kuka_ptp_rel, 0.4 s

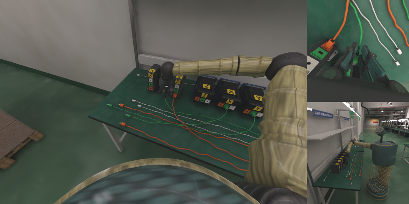R joints 103 46 69 112 -94 -72 65, 727 -175 110, 16 0 -99, 0 100 0, 15. Torso joints 631. Base. Head -8 47. Camera 129 -11 679, 68 -9 -73, -14 -99 0

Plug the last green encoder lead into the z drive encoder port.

PTP_REL {A1 1.66, A2 2.97, A3 -0.44, A4 2.91, A5 -0.22, A6 -4.49, A7 23.94}
GRIP(7.6)
